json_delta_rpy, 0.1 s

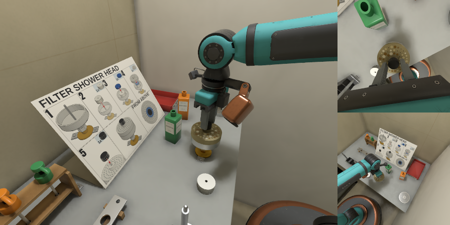R 526 -19 137, 0 0 -100, -24 -97 0, 35. Camera 430 411 458, 41 -73 -56, -88 -48 -1

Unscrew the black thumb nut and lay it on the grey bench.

{"arm": {"position": {"x": 0.2, "y": 0.0, "z": 0.0}, "rotation": {"roll": 0.2, "pitch": 0.4, "yaw": -2.3}, "grip": 0.38}}
